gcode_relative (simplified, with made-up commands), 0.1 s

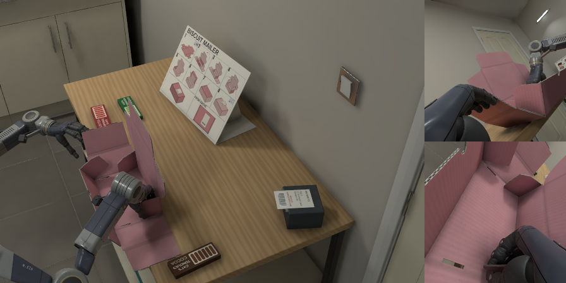R 588 -101 836, 18 -18 -97, 28 95 -12, 7, tips 14 39 124, 20 51 120, 4 71 124, -12 73 122, -28 75 109. L 490 263 867, 44 -72 -53, -36 40 -84, 89, tips 15 6 125, 21 -97 126, 4 -100 126, -12 -100 122, -27 -98 106. Base. Camera 299 -1198 2092, 33 68 -65, 90 -44 0

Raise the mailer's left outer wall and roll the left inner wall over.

T1 G91 G1 X0.0 Y0.0 Z0.0 A0.0 B0.0 C0.0 S0.0
T2 G91 G1 X-0.6 Y-11.5 Z14.1 A2.9 B3.4 C-0.2 S90.1
